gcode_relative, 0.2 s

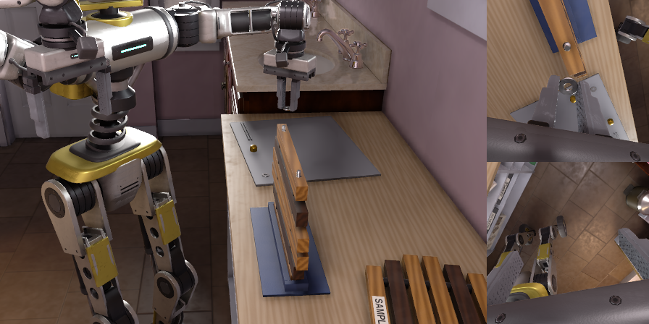R 336 -322 437, 0 0 -100, 0 -100 0, 110. L 381 226 307, -1 1 -100, -99 -14 1, 20. Base. Camera 1054 -799 778, -55 70 -46, 78 62 1

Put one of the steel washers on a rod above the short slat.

T2 G91 G1 X8.6 Y-19.9 Z4.2 A-0.4 B-0.2 C-1.7 S14.6
